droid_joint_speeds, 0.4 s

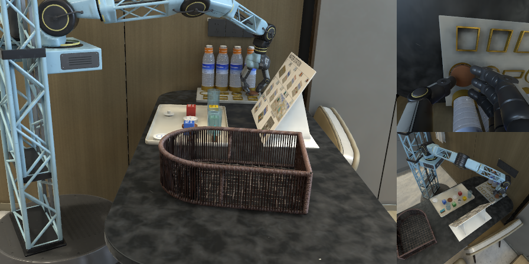R joints 24 78 48 50 -42 67 -136, 951 -51 51, -2 16 -99, -83 54 11, 33, tips 0 -27 176, 30 24 178, 0 30 178, -30 24 177. Torso joints 508. Base. Camera -353 -1631 523, 50 80 -33, 85 -53 2

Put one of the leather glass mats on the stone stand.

[0.00, -0.01, -0.02, 0.04, -0.03, -0.06, 0.03, 0.88, 0.000, 0.000, 0.000, 0.000, 0.000, 0.000, 0.000, 0.000, 0.000, 0.000, 0.000, 0.000, 0.000, 0.000, 0.000, 0.000]
